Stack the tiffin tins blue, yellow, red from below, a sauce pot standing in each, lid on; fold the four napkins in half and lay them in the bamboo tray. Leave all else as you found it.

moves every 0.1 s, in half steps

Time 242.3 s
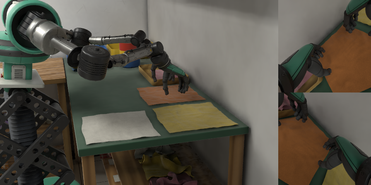C519 R538629622499600503589499545050t515514624i521579626m504579625r488580622l472582609e467577540 L527629663501600497400501498058t515487624i521406626m504420625r488419622l473417611e428586706

R498524499 L500530500i500511500l499497498
R498524499 L500528500t500501500i500499500l499497498
R500522500 L500522500t500495500i500499500m500502500l499500498
R500518500 L500518500t500499500i500502500m500501500l499495498
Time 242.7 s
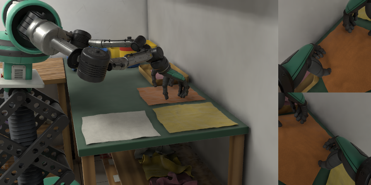C519 R538634622499600503589499546050t515514624i521579626m504579625r488580622l472582609e467579540 L527635663501600497400501498054t515486624i521412626m504421625r488420622l473417611e427588704

R500512500 L500514500i500504500m500499500l500497498
R500506500 L498510499t500502500i500504500m500499500l500501499
Li500504500
Li500504500
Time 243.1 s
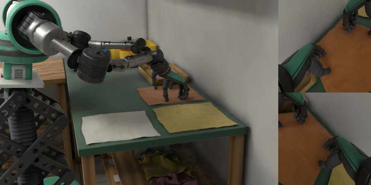C519 R538636622499600503589499545050t515514624i521579626m504579625r488580622l472582609e467579540 L527638663501600497400501498051t515485624i521417626m504421625r488420622l473418609e427588704

Lt500498500i500501500m500501500
Lt500501500i500502500m499500500
Lt500501500m499500500
Lt500501500m500499500
R500502500 L500502500m501500500
R500506500 L500504500
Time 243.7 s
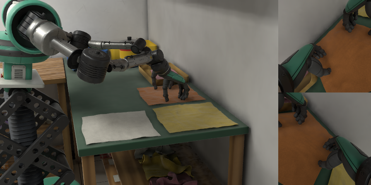C519 R538637622499600503589499545050t515514624i521579626m504579625r488580622l472582609e467579540 L527638663501600497400501498050t515486624i521421626m504421625r488420622l473418609e427588704

R497508500 L500506500
R497506500 L500506500
R497508500 L500506500
L500508500
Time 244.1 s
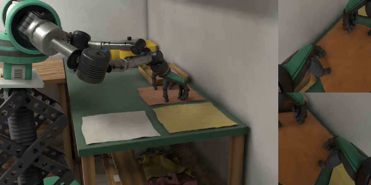C519 R538637622500600503589499545050t515515624i521579626m504580625r488580622l472582609e466580541 L527638663501600497400501498050t515486624i521421626m504421625r488420622l473418609e427589704

hold
R500508500 Lm499500500
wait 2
Rm500500501
hold
Rt500499500
Rm500500501 Lt501500500m500499501
hold
Lm501499501
R498510499 L500510500499500502500t502500500
hold
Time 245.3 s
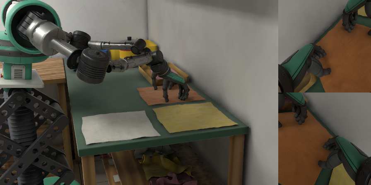C519 R538637622500600503589498545050t515514624i521579626m504579625r488580622l472582609e466580541 L527638663501600497400501498050t515486624i521421626m504421625r488420622l473418609e427589703

L500508500
hold
Rt501500501
Rm500501501
hold
Rt500503500i500497500m500497500r500497500l500497500 Lt500497500i500503499m500502500r500503500l500503500
R498510499t500505500i500495500m500495500r500495500l500495500 Lt500495500i500505500m500505500r500505500l500505500
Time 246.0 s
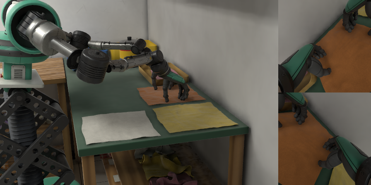C519 R538637622500600503589499546049t515515625i521578626m504579626r488578622l472580609e466580541 L527638663501600496400501498049t515486624i521422625m504421625r488421622l472420609e427589703

Ri500495500l500495500 Li500505500r500505500l500505500
R498508499i500494500m500494500r500495500l500495500 L500510500t500495500i500504500m500505500r500505500l500505500
Rt500506500i500494500m500494500r500495500l500495500 Lt500495500i500505500m500505500r500505500l500505500
Ri500494500r500495500l500495500 Li500505500r500505500l500505500
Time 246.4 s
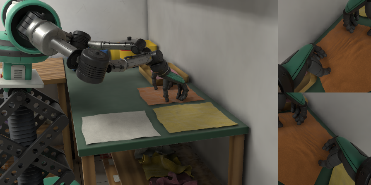C519 R538637622500600503589499546040t515517625i521571626m504573626r488572622l472574609e466580541 L527638663501600496400501498042t514484624i521428625m504426625r488428622l472427609e427589703

Rt500507499i500494500m500494500r500495500l500495500 L500508503t501495500i500505500m500505500r500505500l500505500
Rt500508499i500494500m500494500r500495500l500495500 Lt501494500i500505500m500505500r500505500l500505500
Ri500494500m500494500r500495500l500495500 Lt501494500i500505500r500505500l500505500
R500510500t500506500i500494500m500494500r500495500l500495500 Lt501494500i500505500m500505500r500505500l500505500
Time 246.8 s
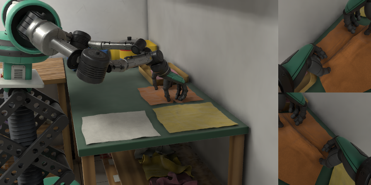C519 R538637622500600503589499546027t515524624i521563626m504569626r488566622l472568609e466580541 L527638663500600496400500498035t515483625i521434625m504430625r488434622l472433609e427589703

Rt500505500i500494500m500499500r500495500l500495500 Lt500493500i500505500m500505500r500505500l500505500
Rt500505500i500494500r500495500l500495500 Lt500492500i500505500m500505500r500505500l500505500
Rt501506500i500494500r500495500l501495500 Lt500492499i500505500m500505500r500505500l500505500
Rt501507500i500493500r500495500l501495500 Lt500497499i500505500m500505500r500505500l500505500
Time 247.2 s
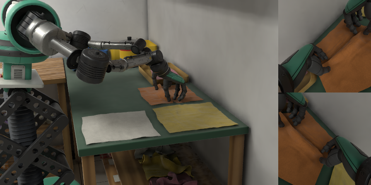C519 R538637622500600503589499546021t514527625i521556626m504569626r488560622l472561609e466580541 L527638663500600496400500498025t515478625i521441625m505435625r488440622l472439609e427589703

Rt501507500i500493500r500495500l500495500 Li500505500m499505500r500505500l500505500
Rt501503499i500493499r500495500l500495500 Li500505500m499505500r500505500l501505500
R501508498t501507499i500496499m500498500 L500510500i500506500m500505500r500505500l501505500
Rt501512497i500496498m500497499r500497500 Li500506500m500505500r500505500l500505500
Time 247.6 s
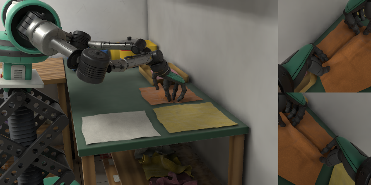C519 R538637622499600503589499546014t515530625i521549625m504568625r488554622l472556609e467580541 L528638663501600496400501498020t514478624i521446626m504440625r488446622l473445609e427589703

Rt501515496i500495498m500496499l500499500 L499510502i500506499m500499500r500506500l500505500
Lt501496500i500504499m500501500r500503500l500503500
Lt501491499i500503499m500501500
Lt501488498i500504498m500503499
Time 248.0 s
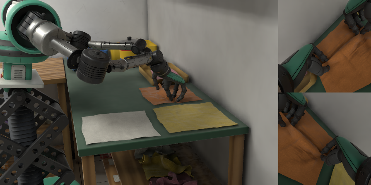C519 R538637622500600503589499546006t515536623i521549625m504566625r488553622l472555609e466580541 L528638663501600496400501498013t515474624i521452625m504440625r488450622l472449609e427589703

R500508500t501507498 L499508502t501487498i500505498m500504499r500501500
Rm500498500 Lm500505500r500502500l500501500
R498508499 Lt500495499
L499508502t500495499i499504499r500502500l500502500
Lt500494499m500503500
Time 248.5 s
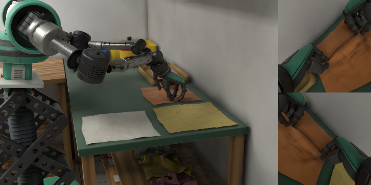C519 R538637622500600503589499546006t515536623i521549625m504566625r488553622l472555609e466580541 L528638663501600496400501498003t515467623i521453624m504444624r488452622l472451609e427589703

R498510499 L498510503i499505498
Lm500503500
Lt501493499
Lt501493498m500504499
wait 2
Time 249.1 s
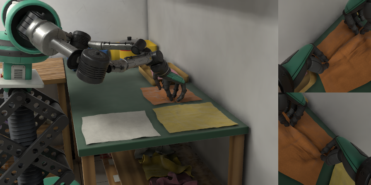C519 R538637622500600503589498546006t515536623i521549625m504566625r488553622l472555609e466580541 L528639663501600496400501498001t515466623i521453625m504448624r488453622l472451609e427589703

hold
R498508499
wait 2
R498506499l500499500 L499506502
L499504502
R498502499 L500502503
